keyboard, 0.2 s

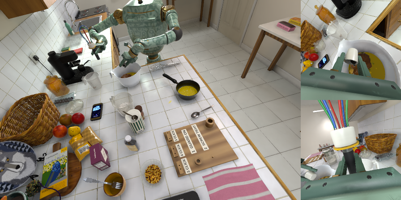R -524 497 976, -8 0 -100, -100 -1 8, 23. L -308 586 890, -76 65 -2, 52 62 58, 36. Base. Camera 736, -12 75 65, 99 16 0

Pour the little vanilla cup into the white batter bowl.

R> x23 L> d1 r2 i4 q1 j6 x4
